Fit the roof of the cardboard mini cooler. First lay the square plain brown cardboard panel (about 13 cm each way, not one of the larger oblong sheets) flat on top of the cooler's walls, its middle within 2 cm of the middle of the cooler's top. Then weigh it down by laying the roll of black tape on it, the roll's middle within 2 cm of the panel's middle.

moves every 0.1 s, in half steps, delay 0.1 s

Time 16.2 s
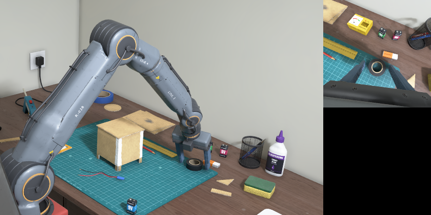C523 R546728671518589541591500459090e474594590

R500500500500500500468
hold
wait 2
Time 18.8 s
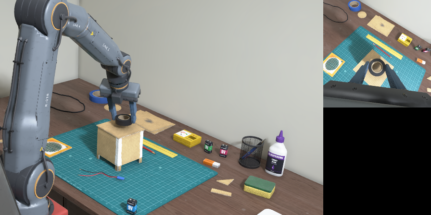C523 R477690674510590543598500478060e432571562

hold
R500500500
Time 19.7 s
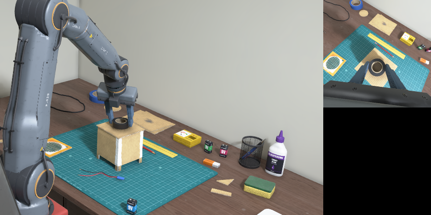C523 R477694673510590543598500478060e433572564

hold
hold
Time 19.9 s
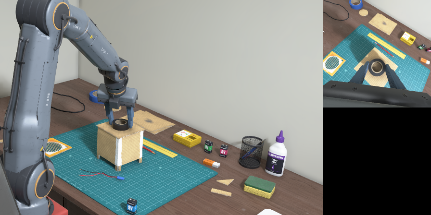C523 R477694673510590543598500478080e433572564

hold
hold
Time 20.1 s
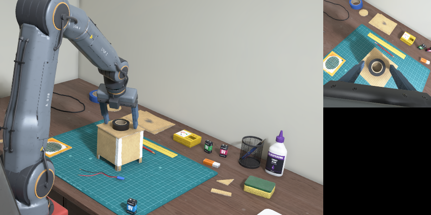C523 R477694673510590543598500478095e433572564

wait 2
R500486498
R499470496
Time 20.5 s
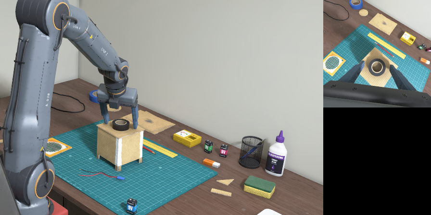C523 R477694673510590543598500478095e432572563

R497448488
R496432482
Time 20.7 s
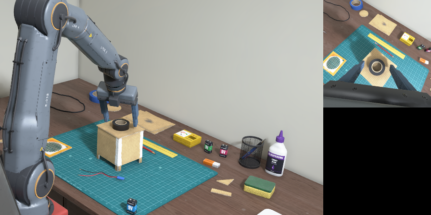C523 R476690673510590543598500478095e431571559

R495426477
R494430475
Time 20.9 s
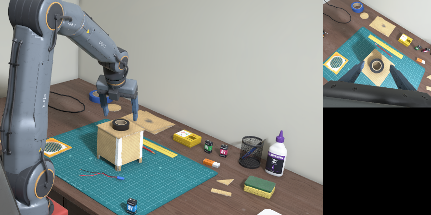C523 R476682670510590543598500478095e428570554

R495444478
R497464486
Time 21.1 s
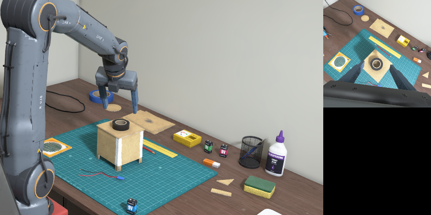C523 R475674668510589544598500478095e426570549

R499484494
hold
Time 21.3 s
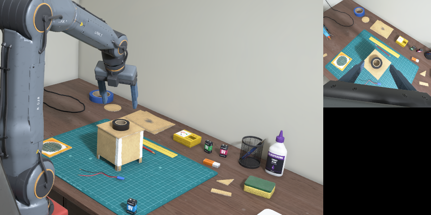C523 R475671666510590543598500478095e425569547

R500500500
hold
